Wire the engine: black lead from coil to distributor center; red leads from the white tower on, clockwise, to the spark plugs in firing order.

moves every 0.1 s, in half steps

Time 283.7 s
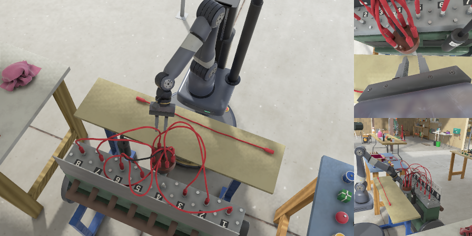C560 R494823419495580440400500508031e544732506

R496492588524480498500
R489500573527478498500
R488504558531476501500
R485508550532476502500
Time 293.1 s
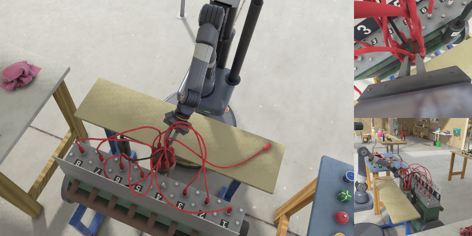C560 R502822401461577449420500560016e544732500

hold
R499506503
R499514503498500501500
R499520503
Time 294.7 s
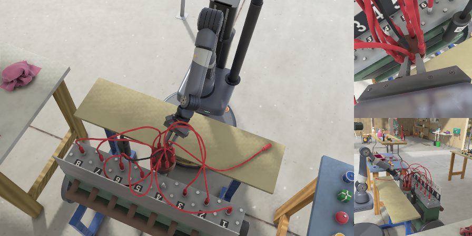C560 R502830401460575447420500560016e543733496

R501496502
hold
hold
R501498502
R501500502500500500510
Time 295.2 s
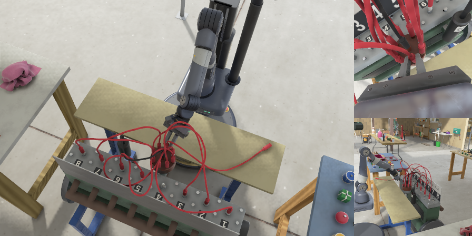C560 R502830401461576448420500560016e543733496

hold
hold
hold
R501498502
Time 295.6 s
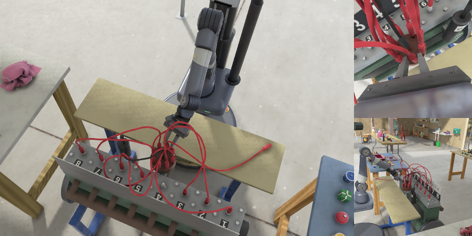C560 R502830402461576448420500560026e543733496

R504490507
R509478516
R519466528
R531456537502500499500
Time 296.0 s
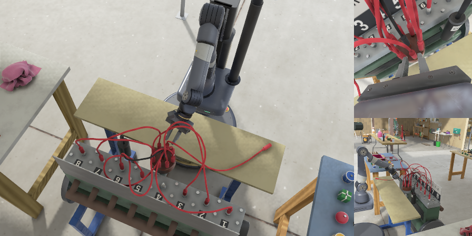C560 R505824406461576448420500560026e545732502

R549446541504502495500
R566440538508504491529
R582444526514506487500
R593456513517508485500
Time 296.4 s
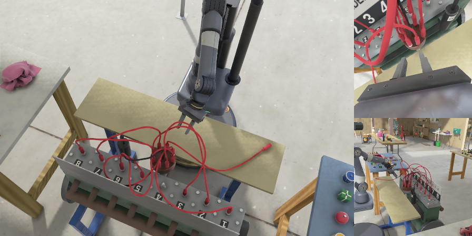C560 R521812413464582455422501563040e548732516

R602472508522510482500
R605486509525510479500
R608496499525510476500
R607504489527510475500
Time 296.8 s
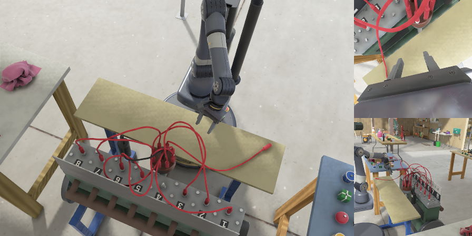C560 R544809414475593473427501569055e547732511

R601514487527510475500
R598520489526512473500
R594524494526512473500
R588528495525510472500
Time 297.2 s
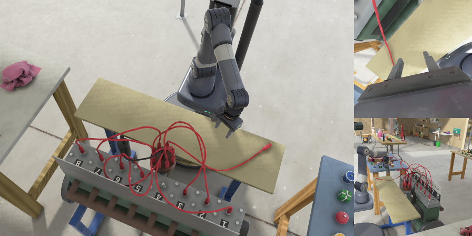C560 R565814412492599493433500574055e550733496

R584532497523510473500
R582534498523512473500
R582534501522512471500
R580534502522512471500
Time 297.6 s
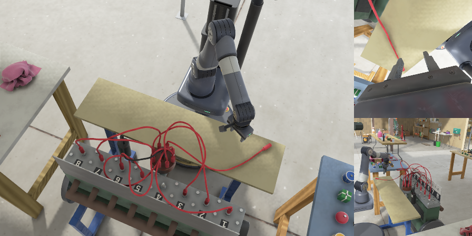C560 R580820412510599508438500579055e554736484

R580536502521510469500
R578536503520510470500
R578534503520510470500
R580536502519512468500
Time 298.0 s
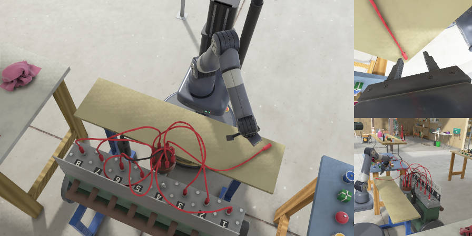C560 R600829412535591523445499584055e557740473

R578536503519512468500
R577536506519510468500
R574532503515510470500
R562528503513510474500
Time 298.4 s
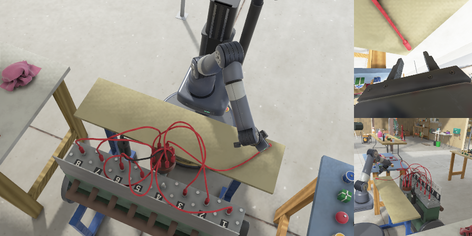C560 R617836412556577531452500588055e561746464

R543520503510506481500
R526512501506504487500
R513504502
hold
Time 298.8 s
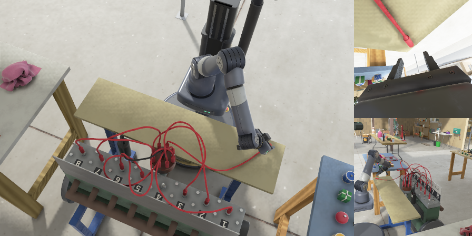C560 R622839413562571532454500589055e563749459

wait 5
R498498504
hold
hold
hold
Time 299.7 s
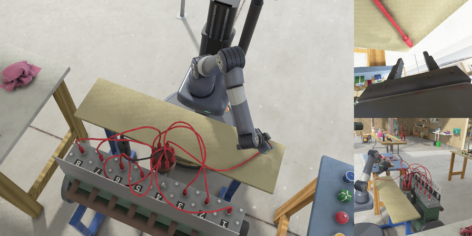C560 R622838413562571532454500589055e563749460

R500502500501498497474
R500506500503494494500
R502518499506490490500
R503528498506486487500
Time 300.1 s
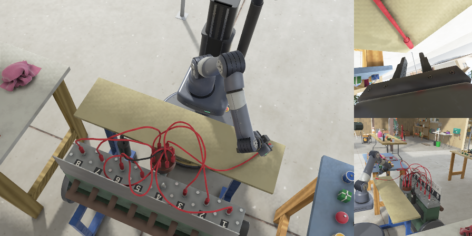C560 R622841413564567538449500586031e564751456

R503540501506490490500
R501546502502494496500
R501538502
R501528502
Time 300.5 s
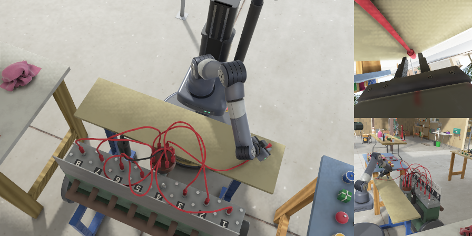C560 R623850412564564542446500584029e566758449

R498518501
R498512501
hold
hold
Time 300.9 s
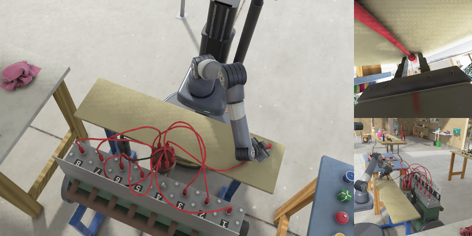C560 R623853412564564542446500584029e566759448

R499498503499500498471
hold
R498498501500500500500
hold
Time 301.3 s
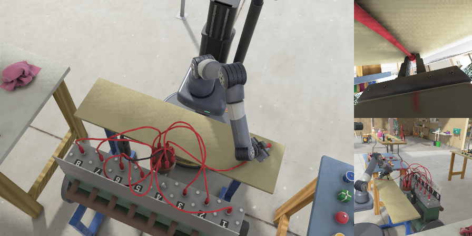C560 R623853412565564542446500584017e566759448

R498496501
R498484501
R496466500
R478446494495502507500
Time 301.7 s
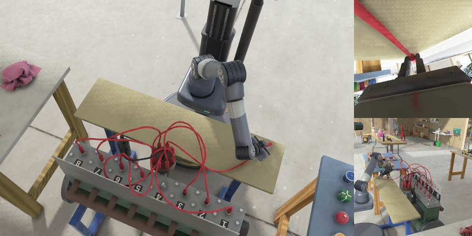C560 R622848412564565541446500584016e565757449

R458430487489506518500
R439422482486506524500
R427424478484506528500
R420428475482508529500
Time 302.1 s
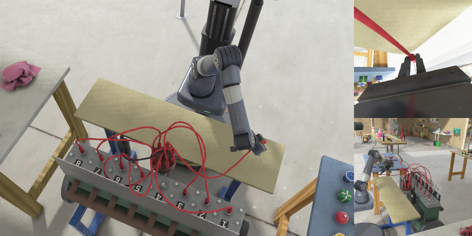C560 R609832407553579530450500587016e560747460

R416432475483508531500
R412448472484508532500
R409466472482508533500
R407480471482508533500
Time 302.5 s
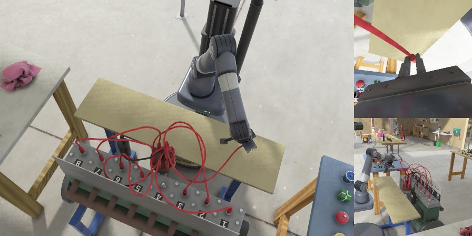C560 R590822401534593516456500590016e555742469

R408490470484510532500
R407498471485510534500
R405500472485510534500
R404500470485510534500
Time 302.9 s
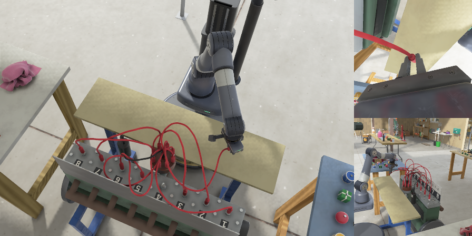C560 R569822395511599504463500593016e552740472

R406500469485510534500
R406500469486510536500
R406500469488510535500
R403502469488510535500
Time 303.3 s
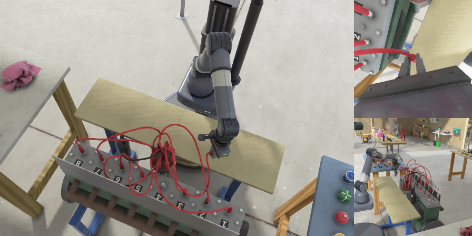C560 R549822387485599495470500596016e550740471

R403502469490512534500
R399500466488512535500
R398500464490512534500
R397502463490514534500
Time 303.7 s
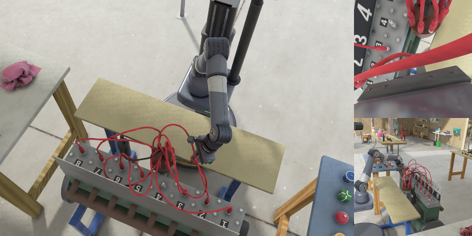C560 R530822381463593490478501598016e548743467

R397502458491514533500
R401504453495514531500
R407508448496514528500
R421510444498512520500
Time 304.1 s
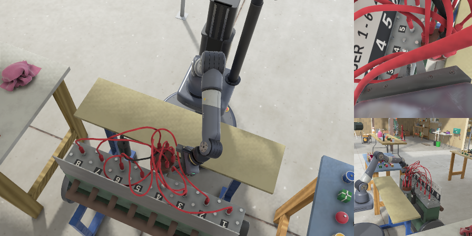C560 R507824369441580492490502599016e545750455

R433510444501510513500
R453510455501508509500
R473508474501506506500
R489500490
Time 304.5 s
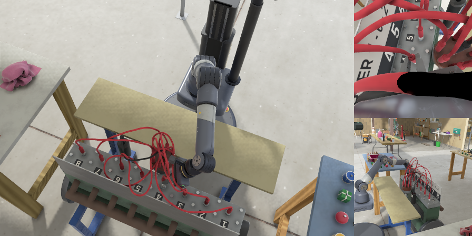C560 R498826360435576497495500600016e542760444

hold
R499498503
hold
hold
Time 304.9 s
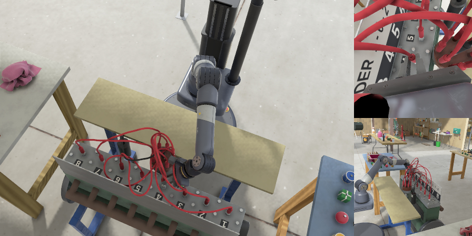C560 R498826360435576497495500600016e542761444

hold
hold
hold
R498504501
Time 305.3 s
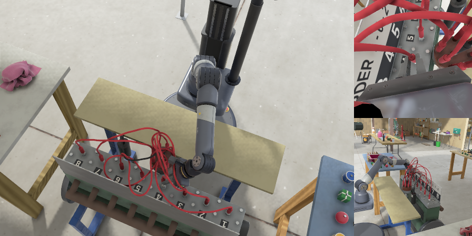C560 R498826360435576497495500600016e542761444

R498512501499500503500
R499520503
R502524503
R499526503
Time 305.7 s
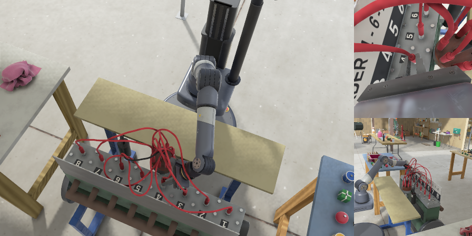C560 R498830360435576497495500600016e542762443

R499526503
R499526503
R499530503
R498538501
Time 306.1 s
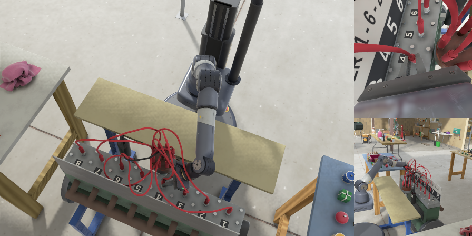C560 R498834360434575496495501600016e542762442

R498544501
R497540502
R497536502
R497522502
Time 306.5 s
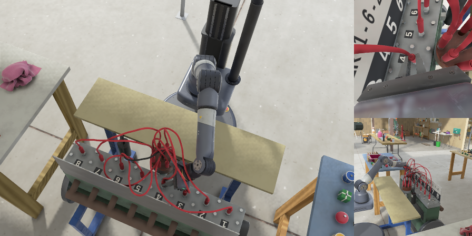C560 R498834360433574496495501600016e542763441

R497506502
R497500502
R498496501
hold
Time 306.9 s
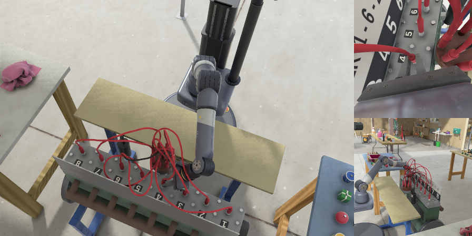C560 R498834360434575496495500600016e542763442

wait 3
R498498501
R498500501500500500511
hold
hold
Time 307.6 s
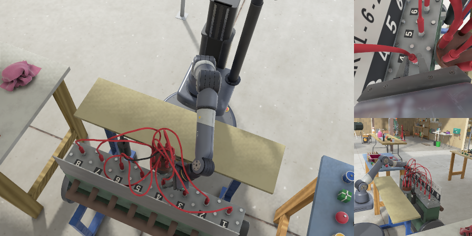C560 R498835360435576496494500600027e542763442

hold
R502496503
R509488504
R518476503
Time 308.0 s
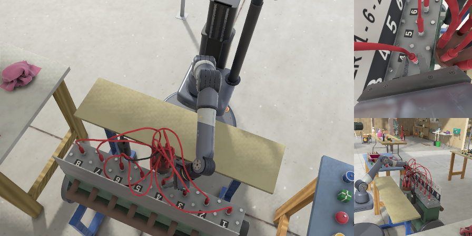C560 R499833360435576496494500600027e542762442

R526464513499500498500
R529458527500498496500
R534458547498492489500
R542468561499488482500
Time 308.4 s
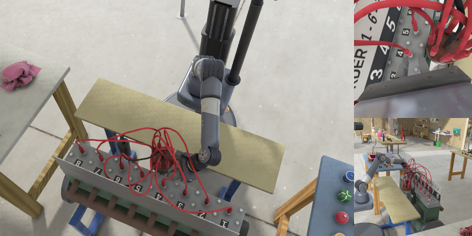C560 R506825367439579493490501600027e544755449

R562476563499488478500
R582488557502486476500
R597492552506486471500
R604494548509486467500
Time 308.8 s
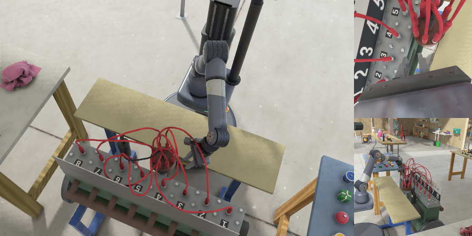C560 R522823378454588489481502598027e548744464

R602496540509488464500
R600496537511488463500
R594490542512486465500
R575482549511484468500
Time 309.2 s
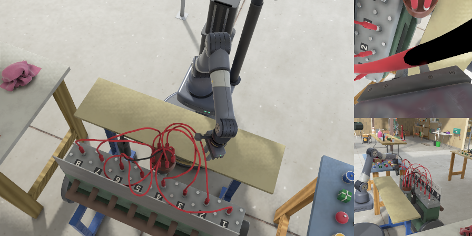C560 R546821388481598494470501595027e550740471

R519470561507478480500
R462464571503474494500
R427474573501474502500
R414488571499474505500
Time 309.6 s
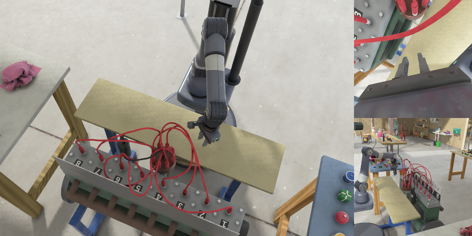C560 R538815402487599492453501588027e547735486

R410498568497474506500
R408500568497476506500
R408500565497476506500
R407500563495476507500
